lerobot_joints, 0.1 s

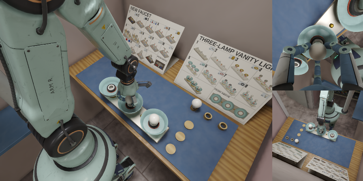R joints -3 7 144 -1 22 170, 270 17 134, -1 0 -100, -97 -24 1, 42, tips 0 -28 147, 25 15 147, -25 14 147. Torso joints 291. Base. Camera 41 -279 743, 39 42 -82, 69 -72 -4
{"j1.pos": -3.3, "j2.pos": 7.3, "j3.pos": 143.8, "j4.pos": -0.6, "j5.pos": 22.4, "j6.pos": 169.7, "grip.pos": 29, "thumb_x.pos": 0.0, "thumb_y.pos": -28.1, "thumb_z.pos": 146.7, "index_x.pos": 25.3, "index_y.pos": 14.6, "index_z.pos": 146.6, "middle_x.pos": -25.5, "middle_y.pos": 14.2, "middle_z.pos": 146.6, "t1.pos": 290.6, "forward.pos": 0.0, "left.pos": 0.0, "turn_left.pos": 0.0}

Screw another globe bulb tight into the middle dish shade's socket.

{"j1.pos": -3.4, "j2.pos": 7.0, "j3.pos": 143.8, "j4.pos": -1.0, "j5.pos": 22.9, "j6.pos": 151.5, "grip.pos": 31, "thumb_x.pos": 0.0, "thumb_y.pos": -30.2, "thumb_z.pos": 146.7, "index_x.pos": 27.3, "index_y.pos": 15.1, "index_z.pos": 146.6, "middle_x.pos": -27.0, "middle_y.pos": 15.7, "middle_z.pos": 146.6, "t1.pos": 290.7, "forward.pos": -0.1, "left.pos": 0.0, "turn_left.pos": 0.0}
